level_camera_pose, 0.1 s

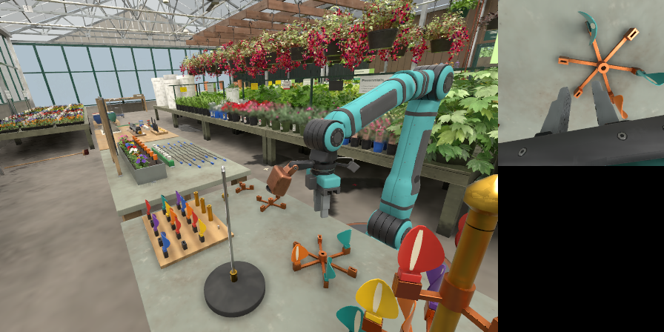R 194 369 582, 1 100 -5, 20 -5 -98, 29. Base. Camera 509, -2 35 94, 100 5 0
R548592395501600495520495402029 B500500500

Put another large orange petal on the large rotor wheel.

R531592402500600495500495400029
